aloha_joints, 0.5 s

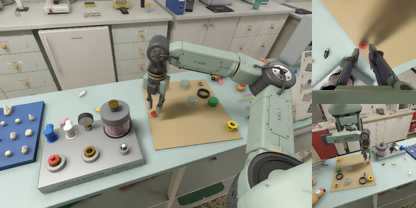R joints 45 103 -77 110 -73 97 107, 661 94 68, -1 0 -100, -64 -77 1, 27. Torso joints 616. Base. Camera 192 255 558, 68 -24 -69, -28 -96 5
[0.786, 1.789, -1.352, 1.928, -1.278, 1.696, 1.874, 0.22, 0.616, 0.000, 0.000, 0.000]

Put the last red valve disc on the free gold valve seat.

[0.783, 1.779, -1.372, 1.926, -1.304, 1.682, 1.868, 0.22, 0.616, 0.000, 0.000, 0.000]
